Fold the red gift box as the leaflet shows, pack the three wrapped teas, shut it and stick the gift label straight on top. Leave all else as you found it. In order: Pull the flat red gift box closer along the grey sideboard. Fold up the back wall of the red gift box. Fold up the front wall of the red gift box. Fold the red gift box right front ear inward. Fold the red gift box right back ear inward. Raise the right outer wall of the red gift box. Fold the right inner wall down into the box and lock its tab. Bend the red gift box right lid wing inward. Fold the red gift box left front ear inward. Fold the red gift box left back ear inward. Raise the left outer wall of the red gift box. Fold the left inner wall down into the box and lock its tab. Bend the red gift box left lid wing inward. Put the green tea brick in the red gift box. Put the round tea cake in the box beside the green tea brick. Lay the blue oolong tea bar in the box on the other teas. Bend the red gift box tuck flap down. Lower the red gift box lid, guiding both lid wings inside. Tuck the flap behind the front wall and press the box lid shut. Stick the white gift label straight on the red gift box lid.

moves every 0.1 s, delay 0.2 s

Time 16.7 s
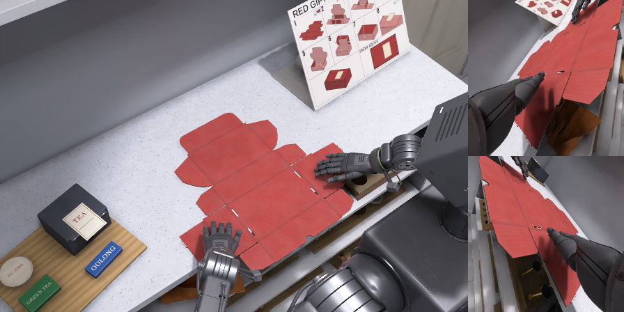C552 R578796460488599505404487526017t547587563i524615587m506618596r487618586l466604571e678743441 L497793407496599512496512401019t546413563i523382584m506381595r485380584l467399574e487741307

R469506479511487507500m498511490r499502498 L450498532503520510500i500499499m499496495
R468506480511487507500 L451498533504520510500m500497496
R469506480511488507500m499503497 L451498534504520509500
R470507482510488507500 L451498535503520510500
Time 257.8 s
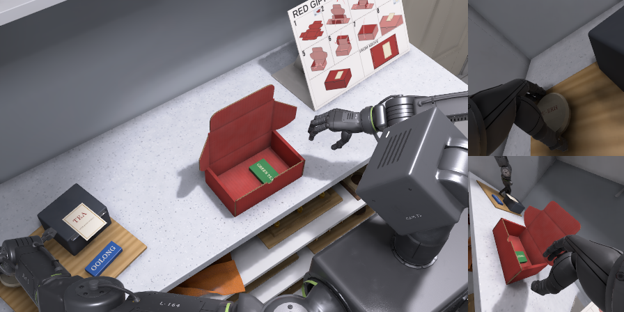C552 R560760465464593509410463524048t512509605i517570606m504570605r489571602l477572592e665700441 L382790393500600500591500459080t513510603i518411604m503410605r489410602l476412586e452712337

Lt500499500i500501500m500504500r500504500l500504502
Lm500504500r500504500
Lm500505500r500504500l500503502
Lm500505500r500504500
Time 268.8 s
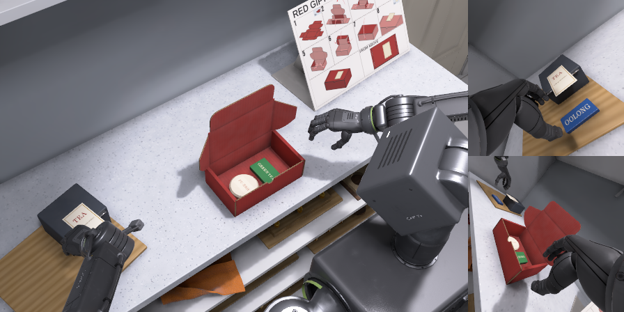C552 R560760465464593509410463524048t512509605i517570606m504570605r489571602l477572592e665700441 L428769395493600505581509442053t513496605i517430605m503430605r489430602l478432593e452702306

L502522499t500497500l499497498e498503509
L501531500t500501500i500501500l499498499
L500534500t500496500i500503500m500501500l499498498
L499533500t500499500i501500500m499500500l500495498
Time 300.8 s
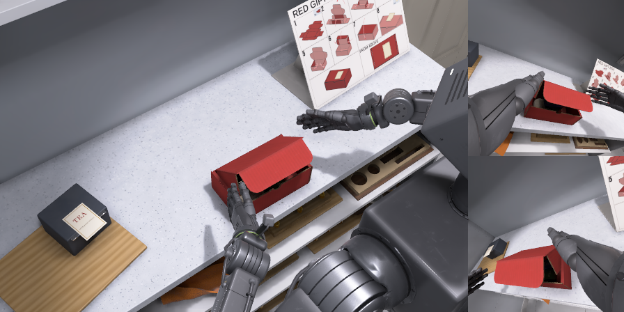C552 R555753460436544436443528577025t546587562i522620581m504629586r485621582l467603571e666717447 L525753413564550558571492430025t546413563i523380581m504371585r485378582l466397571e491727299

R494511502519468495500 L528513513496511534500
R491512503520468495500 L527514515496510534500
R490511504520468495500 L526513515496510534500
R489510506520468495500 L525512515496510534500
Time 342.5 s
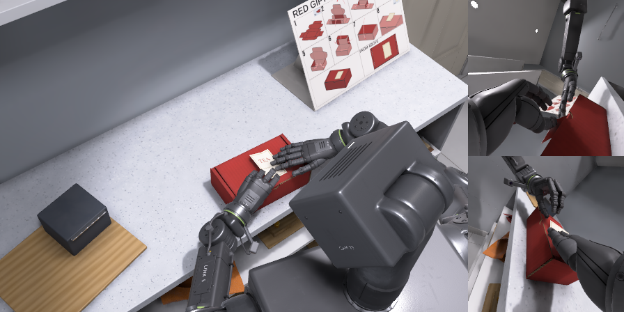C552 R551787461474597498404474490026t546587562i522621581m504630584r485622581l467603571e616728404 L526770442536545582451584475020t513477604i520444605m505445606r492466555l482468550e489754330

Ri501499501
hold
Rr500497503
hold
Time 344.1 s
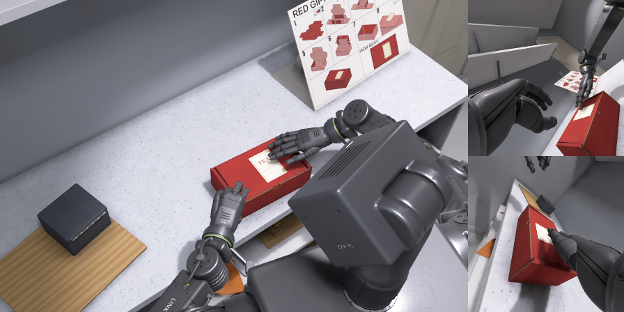C552 R547782467477597498403477492019t546587562i523620582m502616597r485621583l467603571e611724408 L506751415514566574482575436020t513477604i520444605m505445606r492466555l482468550e451741308

Rm499501499 Le496496498
R500500500m499503497 L499499499499499500500
Rm500504497
Rm501505496
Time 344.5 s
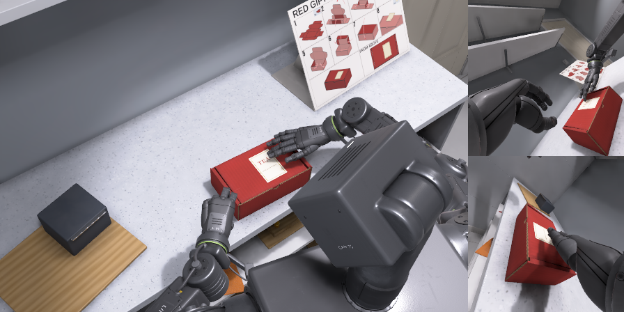C552 R547782467477597498403477493019t546587562i523620582m502618596r485622582l467603571e611724409 L503748410510571570490571430020t513477604i520444605m505445606r492466555l482468550e447738306

R501501499m502508493
R504506499m502507493
R506512500m501506494
R505516500
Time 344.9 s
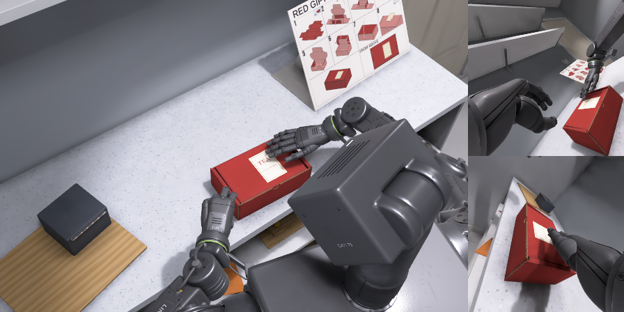C552 R548782467478597499403478493023t546587562i523620582m503626589r485622582l467603571e611724409 L503748411510571570490571430020t513477604i520444605m505445606r492466555l482468550e448739306

R502511499
R498496498m500501499
R490485494i499500500m500498502
R478486487
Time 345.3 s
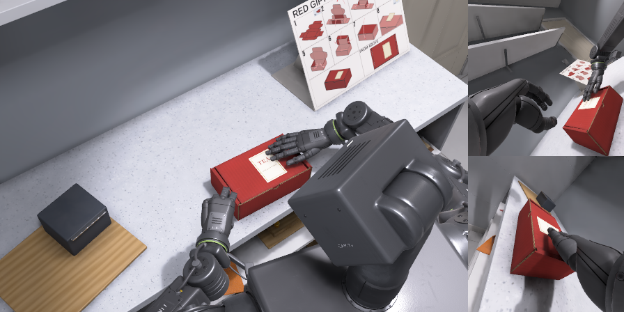C552 R549786468477597499403477493026t546587562i523621581m503631584r485622581l467603571e609725409 L503748411510571570490571430020t513477604i520444605m505445606r492466555l482468550e448739306

R473496483
R478511486
R489514490
R498501493
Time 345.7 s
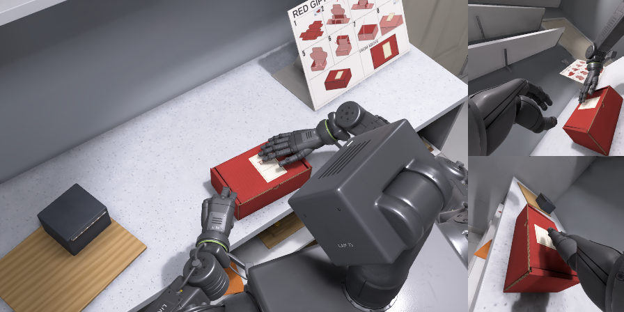C552 R542784464478597499403478493025t546587562i522621581m504629586r485622582l467603571e610726407 L503748411510571570490571430020t513477604i520444605m505445606r492466555l482468550e448739306

R505488488
R513488478
R517497473
R514511478
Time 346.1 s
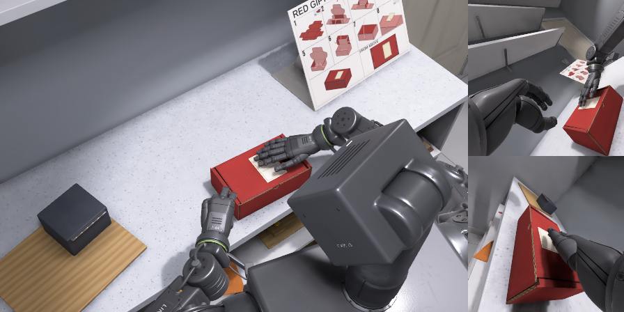C552 R542783461478597499403478493025t546587562i522621581m504629585r485622582l467603571e614727406 L503748411510571570490571430020t513477604i520444605m505445606r492466555l482468550e448739306

R508513488
R505500497
R509488503e508492503
R519488509e509490504
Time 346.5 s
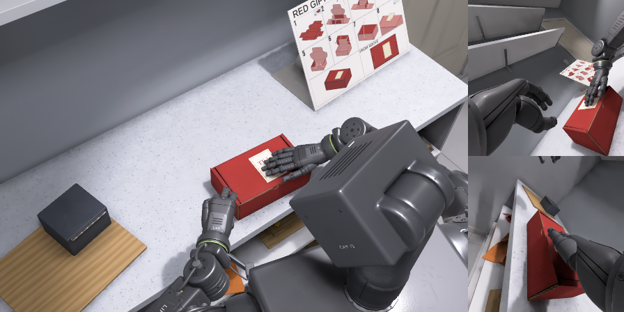C552 R546786455477597499403477493025t546587562i522621581m504630585r485622582l467603571e619729402 L503748411510571570490571430020t513477604i520444605m505445606r492466555l482468550e448739306

R524498511e504493504
R519511509
R510512504
R504496502
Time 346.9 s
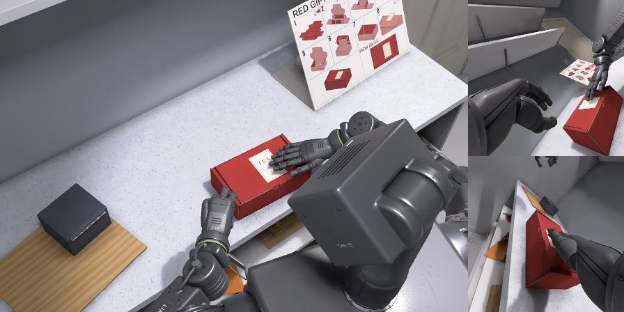C552 R552784458477597498403477493025t546587562i522621581m504629586r485622582l467603571e621726403 L503748411510571570490571430020t513477604i520444605m505445606r492466555l482468550e448739306

R507476501500501500500
R519464500500503500500
R535462498500506501500
R549466494500510502500
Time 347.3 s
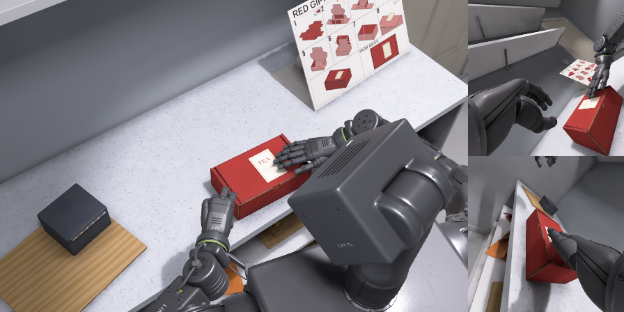C552 R554780459477597499403477494025t546587562i522621581m504629586r485622582l467603571e624725403 L503748411510571570490571430020t513477604i520444605m505445606r492466555l482468550e448739306

R558471491500513503500
R563474489500514503500e556473471
R564475488500515503500
R564475488500515502500
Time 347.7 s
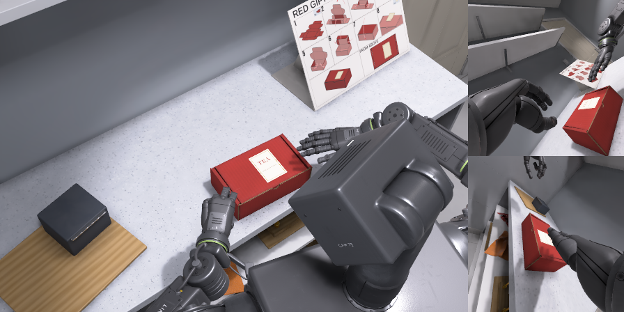C552 R571770458475597502403475507025t546587562i522621581m504629586r485622582l467603571e641718395 L503748411510571570490571430020t513477604i520444605m505445606r492466555l482468550e448739306

R556478489500513502500
R537485492
hold
hold
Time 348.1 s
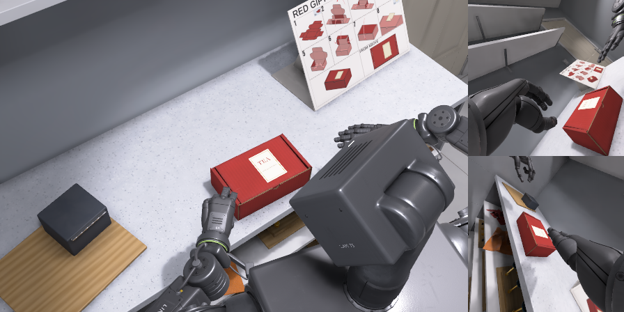C552 R590763455473596506406472521025t546587562i522621581m504629586r485622582l467603571e656707386 L503748411510571570490571430020t513477604i520444605m505445606r492466555l482468550e448739306

R500499499
hold
hold
hold
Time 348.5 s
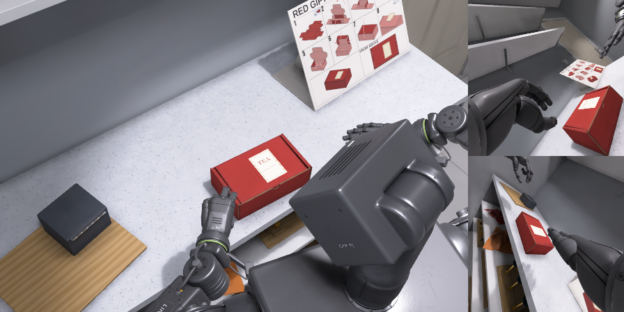C552 R591762455473596506406472521025t546587562i522621581m504629586r485622582l467603571e656706386 L503748411510571570490571430020t513477604i520444605m505445606r492466555l482468550e448739306

R500499498500501500500
R501500498
hold
hold
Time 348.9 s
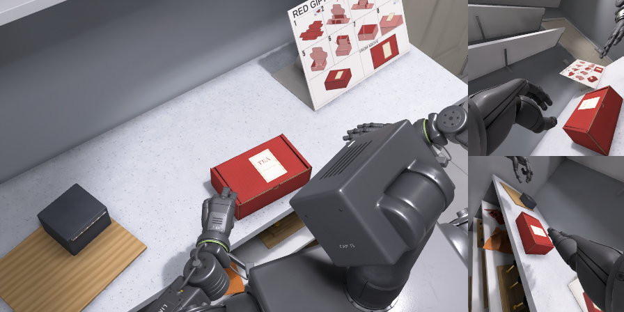C552 R591762455473596506406472522025t546587562i522621581m504629586r485622582l467603571e657706386 L503748411510571570490571430020t513477604i520444605m505445606r492466555l482468550e448739306

hold
L497497495t500501500i500499500m500498500
L495494492t500507500i500493500m500492500
L493492490t500512500i500487500m500487500
L494492490t500517500i500483500m500484500
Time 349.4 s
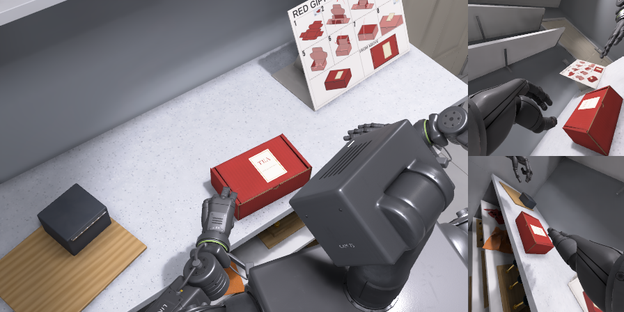C552 R592763454473596506406472522025t546587562i522621581m504629586r485622582l467603571e657706385 L503748410510571570490571430021t513478604i520444605m505444606r492466555l482468550e447738305

L495494492t500518500i500482500m500483500
Lt500519500i500482500m500482500
Lt500517499i500485499m500483500
Li500491498m500489499
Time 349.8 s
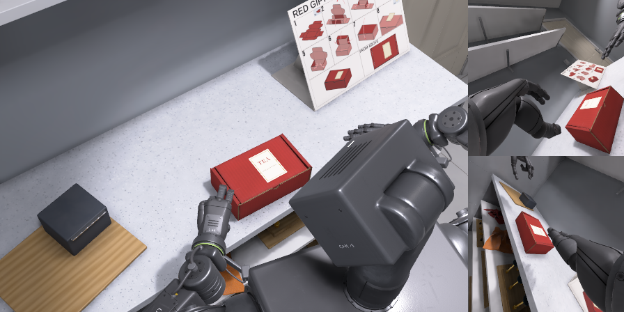C552 R592763454473596506406472522025t546587562i522621581m504629586r485622582l467603571e657706385 L501746408510571570490571430060t512496605i520424606m505425606r492466555l482468550e445736303

L500500499
hold
hold
hold
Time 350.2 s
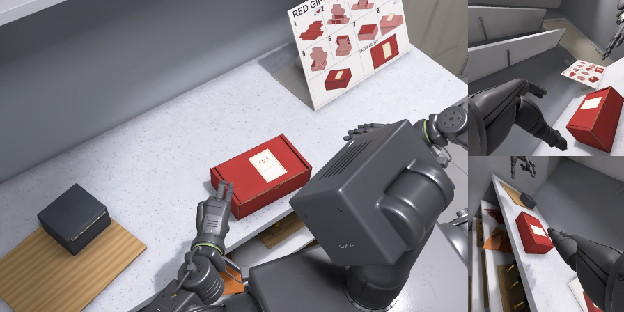C552 R592763454473596506406472522025t546587562i522621581m504629586r485622582l467603571e657706385 L501746408510571570490571430080t512510603i520414605m505411605r492466555l482468550e445736303

hold
L499499498
hold
hold
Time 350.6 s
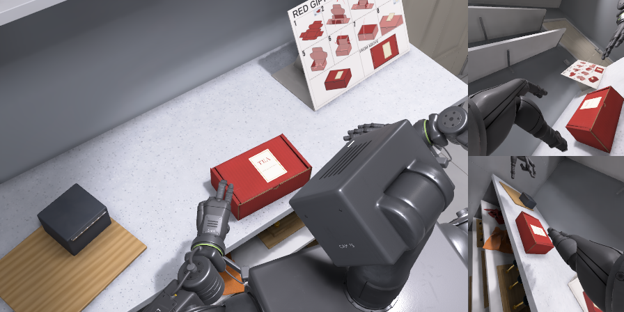C552 R592763454473596506406472522025t546587562i522621581m504629586r485622582l467603571e657706385 L501746408510571570490571430080t512510603i520415606m505411605r492466555l482468550e445736303

L500500498
hold
hold
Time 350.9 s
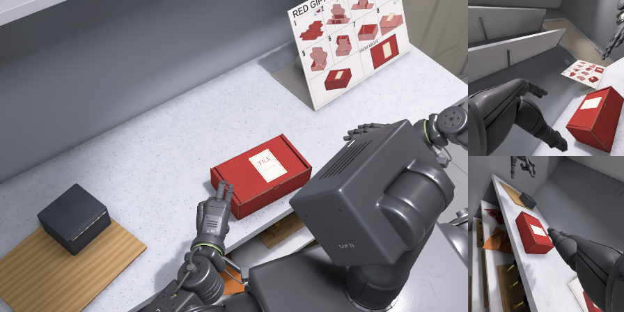C552 R592763454473596506406472522025t546587562i522621581m504629586r485622582l467603571e657706385 L501746407510571570490571430080t512510603i520415606m505411605r492466555l482468550e445736303

hold
hold
hold
hold
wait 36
done
